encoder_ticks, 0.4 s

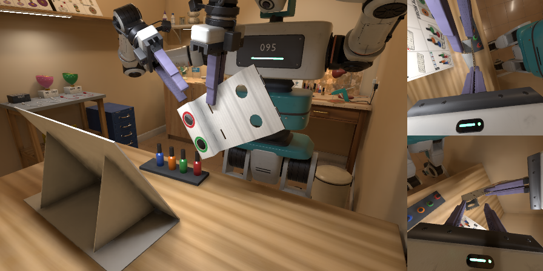R joints 66 63 -43 115 116 -80 -87, 409 -151 299, 8 70 -71, 64 51 57, 56. L joints 113 7 -93 78 123 -89 149, 413 -58 290, -15 -17 -98, -97 22 11, 2. Torso joints 366. Camera 934 194 413, -83 -44 -35, -47 88 0
2801,2769,1564,3353,3370,1135,1063,56,3329,2131,995,2935,3447,1039,3743,2,366

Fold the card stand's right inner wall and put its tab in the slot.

2605,2910,1576,3323,3608,1328,1216,56,3323,2150,985,2936,3466,1063,3751,0,367
